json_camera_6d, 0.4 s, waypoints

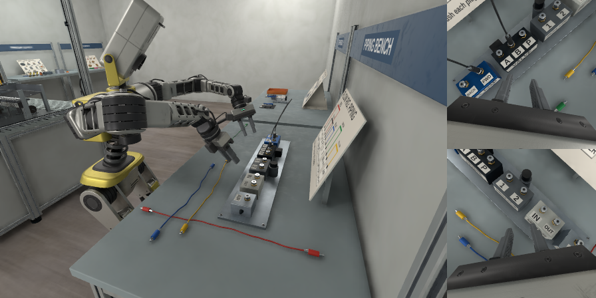R 32 37 850, 56 69 46, 54 11 -83, 35. L 124 -81 1105, 34 94 -5, -93 33 -17, 36. Base. Camera 497, -2 -91 -42
{"right": {"position": [0.032, 0.037, 0.850], "rotation": [0.630, -0.711, 0.314, 0.543, 0.114, -0.832], "gripper": 0.035}, "left": {"position": [0.124, -0.081, 1.105], "rotation": [0.145, -0.102, -0.984, -0.930, 0.326, -0.171], "gripper": 0.036}, "base": [0.000, 0.000, 0.000]}

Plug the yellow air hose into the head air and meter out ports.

{"right": {"position": [-0.030, 0.082, 0.764], "rotation": [0.588, -0.475, 0.655, 0.762, 0.053, -0.645], "gripper": 0.035}, "left": {"position": [0.078, -0.058, 1.069], "rotation": [0.008, 0.283, -0.959, -0.979, 0.197, 0.050], "gripper": 0.036}, "base": [0.000, 0.000, 0.000]}
